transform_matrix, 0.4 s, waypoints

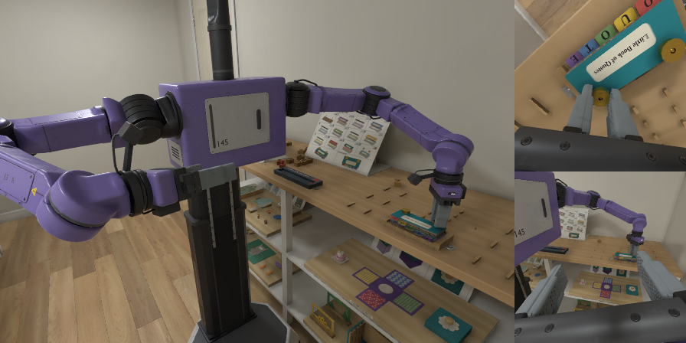R 371 -202 327, -18 98 -7, 95 19 23, 94. L 495 431 58, 0 0 -100, -68 73 0, 23. Base. Camera 821 -390 505, -79 50 -35, 55 83 -5
right matrix: -0.238 0.954 -0.180 0.371 0.025 0.191 0.981 -0.202 0.971 0.229 -0.070 0.327; gripper: 0.094
left matrix: -0.734 -0.680 0.000 0.495 -0.680 0.734 0.002 0.431 -0.001 0.001 -1.000 0.058; gripper: 0.023
base: 0.000 0.000 0.000

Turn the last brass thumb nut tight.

left matrix: -0.722 -0.692 0.000 0.495 -0.692 0.722 0.002 0.431 -0.001 0.001 -1.000 0.058; gripper: 0.038
